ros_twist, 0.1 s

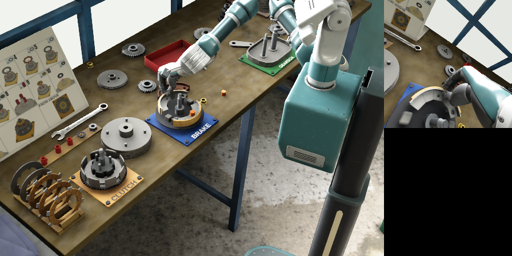R 560 -130 931, 6 1 -100, 90 -43 5, 0, tips 15 39 124, 24 54 126, 7 54 125, -10 42 56, -22 42 51. Base. Camera -75 1145 2044, 29 -69 -67, -91 -42 3

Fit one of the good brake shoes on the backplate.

twist: {linear: {x: -0.002, y: 0.002, z: -0.021}, angular: {x: -0.02, y: 0.04, z: 0.00}}
gripper: {position: 0.000}
thumb: {thumb_x: 0.000, thumb_y: 0.000, thumb_z: 0.000}
index: {index_x: 0.000, index_y: 0.000, index_z: 0.000}
middle: {middle_x: 0.000, middle_y: 0.000, middle_z: 0.000}
ring: {ring_x: 0.000, ring_y: 0.000, ring_z: 0.000}
little: {little_x: 0.000, little_y: 0.000, little_z: 0.000}
cmd_vel: {linear: {x: 0.000, y: 0.000}, angular: {z: 0.00}}
